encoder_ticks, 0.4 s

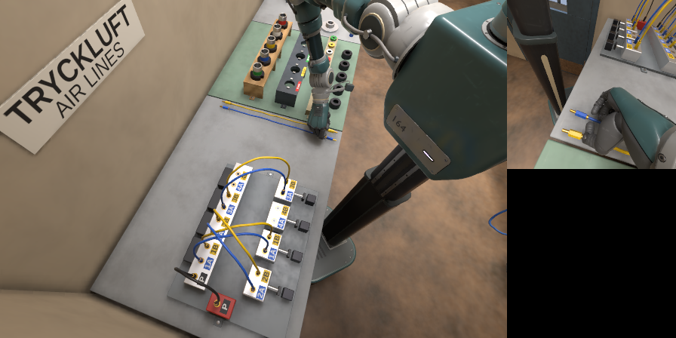R joints -6 82 -101 101 53 30 -6, -52 -304 21, -36 19 -91, 72 68 -14, 7, tips 18 31 106, 18 63 108, 6 43 74, -10 40 66, -21 39 59. Torso joints 908. Base. Camera 476 132 821, -20 -43 -88, -92 40 2
1976,2986,894,3194,2655,2385,1985,7,18,31,106,18,63,108,6,43,74,-10,40,66,-21,39,59,908,0,0,2048

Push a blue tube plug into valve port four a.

1978,2958,903,3171,2662,2374,1978,7,18,31,106,18,63,108,6,44,75,-10,40,65,-21,39,59,908,0,0,2048
